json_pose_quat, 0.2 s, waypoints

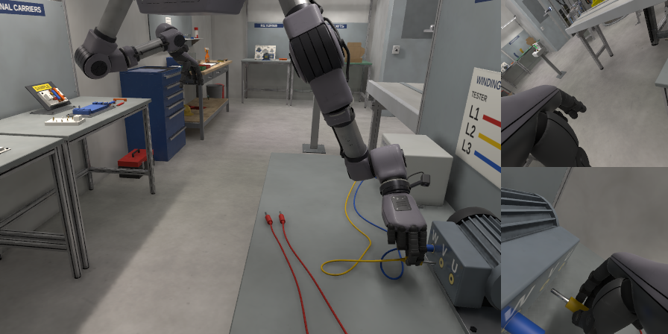R -65 -657 917, -11 -17 -98, -86 -48 18, 9, tips 15 34 124, 21 58 125, 5 58 125, -12 42 56, -28 40 51. L 347 330 1164, 0 0 -100, -100 0 0, 96, tips 15 12 123, 26 -105 124, 5 -106 125, -16 -106 122, -40 -102 103. Base. Camera -815 -721 1371, 79 51 -35, 55 -84 1
{"right": {"position": [-0.065, -0.657, 0.917], "rotation": [0.101, 0.860, -0.500, -0.004], "gripper": 0.009, "thumb": [0.015, 0.034, 0.124], "index": [0.021, 0.058, 0.125], "middle": [0.005, 0.058, 0.125], "ring": [-0.012, 0.042, 0.056], "little": [-0.028, 0.040, 0.051]}, "left": {"position": [0.347, 0.330, 1.164], "rotation": [0.000, -0.707, 0.707, 0.000], "gripper": 0.096, "thumb": [0.015, 0.012, 0.123], "index": [0.026, -0.105, 0.124], "middle": [0.005, -0.106, 0.125], "ring": [-0.016, -0.106, 0.122], "little": [-0.040, -0.102, 0.103]}, "base": [0.000, 0.000, 0.000]}

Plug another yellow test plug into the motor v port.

{"right": {"position": [-0.060, -0.668, 0.918], "rotation": [0.100, 0.860, -0.501, -0.002], "gripper": 0.000, "thumb": [0.021, 0.070, 0.106], "index": [0.020, 0.040, 0.116], "middle": [0.005, 0.040, 0.115], "ring": [-0.012, 0.043, 0.056]}}
